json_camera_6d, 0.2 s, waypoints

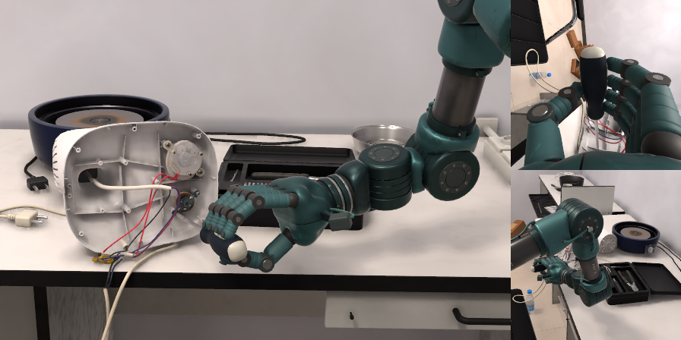R -36 89 1043, -88 32 -34, -24 -93 -27, 24, tips 0 -24 145, 35 18 146, 12 19 146, -12 18 146, -35 16 146. Camera 510, 2 -94 -33
{"arm": {"position": [-0.036, 0.089, 1.043], "rotation": [0.406, 0.154, -0.901, -0.239, -0.934, -0.267], "gripper": 0.024, "thumb": [0.000, -0.024, 0.145], "index": [0.035, 0.018, 0.146], "middle": [0.012, 0.019, 0.146], "ring": [-0.012, 0.018, 0.146], "little": [-0.035, 0.016, 0.146]}}

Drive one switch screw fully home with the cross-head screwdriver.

{"arm": {"position": [-0.035, 0.089, 1.043], "rotation": [0.406, 0.156, -0.900, -0.237, -0.934, -0.269], "gripper": 0.009, "thumb": [0.000, 0.004, 0.133], "index": [0.035, 0.006, 0.142], "middle": [0.012, 0.005, 0.140], "ring": [-0.012, 0.007, 0.142], "little": [-0.035, 0.007, 0.143]}}
